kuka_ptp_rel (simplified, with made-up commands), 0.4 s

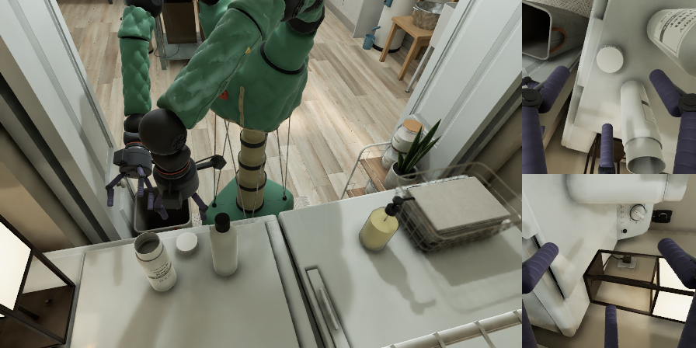R joints -2 44 70 37 133 39 -113, 704 71 115, 74 62 -28, -14 54 83, 102. L joints 4 51 13 55 -21 64 8, 667 226 182, -7 -3 -100, -3 100 -3, 87. Torso joints 439. Camera 930 556 754, -59 -31 -75, -53 85 6

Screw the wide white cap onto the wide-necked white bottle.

R: PTP_REL {A1 0.02, A2 0.10, A3 -0.01, A4 -0.07, A5 -0.01, A6 0.03, A7 -0.02}
L: PTP_REL {A1 0.65, A2 4.74, A3 -0.50, A4 0.67, A5 -2.49, A6 -6.28, A7 42.89}
